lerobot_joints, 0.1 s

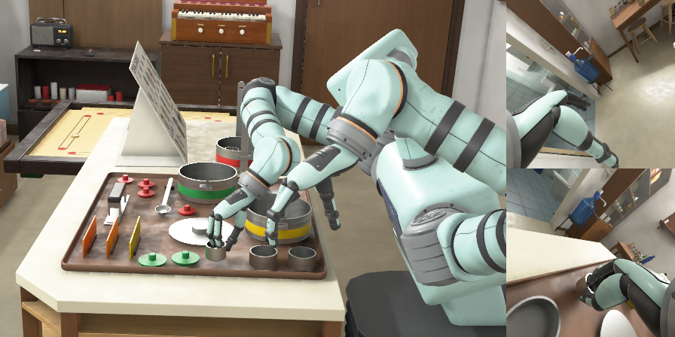R joints 121 54 -82 130 84 -85 111, 488 3 38, 8 4 -100, 90 44 9, 0, tips 13 33 103, 20 46 105, 5 44 105. L joints 87 137 -29 116 144 -109 84, 387 431 267, 0 0 -100, -87 -50 0, 81, tips 13 10 103, 18 -89 104, 3 -90 105. Torso joints 83. Base. Camera 485 1281 640, -3 -94 -33, -100 2 5
{"right_j1.pos": 120.8, "right_j2.pos": 53.8, "right_j3.pos": -82.4, "right_j4.pos": 129.6, "right_j5.pos": 84.1, "right_j6.pos": -85.4, "right_j7.pos": 110.5, "right_grip.pos": 0, "right_thumb_x.pos": 12.7, "right_thumb_y.pos": 32.8, "right_thumb_z.pos": 103.5, "right_index_x.pos": 20.0, "right_index_y.pos": 45.9, "right_index_z.pos": 104.7, "right_middle_x.pos": 5.0, "right_middle_y.pos": 44.3, "right_middle_z.pos": 104.8, "left_j1.pos": 87.3, "left_j2.pos": 137.2, "left_j3.pos": -28.5, "left_j4.pos": 116.4, "left_j5.pos": 144.3, "left_j6.pos": -109.5, "left_j7.pos": 84.0, "left_grip.pos": 100, "left_thumb_x.pos": 12.7, "left_thumb_y.pos": 10.4, "left_thumb_z.pos": 103.3, "left_index_x.pos": 17.8, "left_index_y.pos": -89.1, "left_index_z.pos": 104.2, "left_middle_x.pos": 3.4, "left_middle_y.pos": -89.6, "left_middle_z.pos": 105.2, "t1.pos": 83.0, "forward.pos": 0.0, "left.pos": 0.0, "turn_left.pos": 0.0}

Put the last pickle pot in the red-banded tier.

{"right_j1.pos": 121.6, "right_j2.pos": 61.4, "right_j3.pos": -80.9, "right_j4.pos": 132.8, "right_j5.pos": 87.8, "right_j6.pos": -84.7, "right_j7.pos": 107.4, "right_grip.pos": 0, "right_thumb_x.pos": 14.4, "right_thumb_y.pos": 45.8, "right_thumb_z.pos": 98.2, "right_index_x.pos": 18.5, "right_index_y.pos": 39.2, "right_index_z.pos": 102.3, "right_middle_x.pos": 4.5, "right_middle_y.pos": 37.9, "right_middle_z.pos": 101.4, "left_j1.pos": 87.2, "left_j2.pos": 137.2, "left_j3.pos": -28.3, "left_j4.pos": 116.5, "left_j5.pos": 144.3, "left_j6.pos": -109.5, "left_j7.pos": 84.2, "left_grip.pos": 100, "left_thumb_x.pos": 12.7, "left_thumb_y.pos": 10.4, "left_thumb_z.pos": 103.3, "left_index_x.pos": 17.8, "left_index_y.pos": -89.1, "left_index_z.pos": 104.2, "left_middle_x.pos": 3.4, "left_middle_y.pos": -89.6, "left_middle_z.pos": 105.2, "t1.pos": 83.1, "forward.pos": 0.0, "left.pos": 0.2, "turn_left.pos": 0.0}
